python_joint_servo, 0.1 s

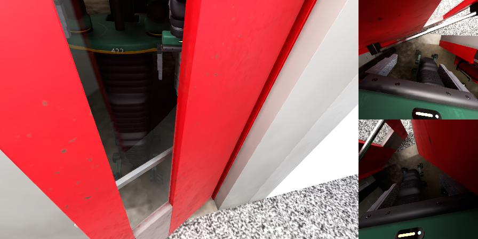R joints -28 2 -24 102 1 76 3, 415 -175 1437, 0 0 -100, 0 -100 0, 110. L joints 6 24 -1 91 0 65 -7, 514 248 1341, 0 0 -100, 0 -100 0, 110. Torso joints 930. Base. Camera 1087 157 1691, -70 14 -70, 12 99 8
right.servo_j([-0.480, 0.030, -0.427, 1.788, 0.013, 1.325, 0.051])
right.gripper.move(0.110)
left.servo_j([0.097, 0.414, -0.019, 1.586, 0.009, 1.141, -0.118])
left.gripper.move(0.110)
torso.move(0.930)
base.move(0.000, 0.000, 0.000)

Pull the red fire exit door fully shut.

right.servo_j([-0.481, 0.030, -0.427, 1.790, 0.012, 1.325, 0.051])
left.servo_j([0.097, 0.416, -0.019, 1.581, 0.009, 1.145, -0.118])
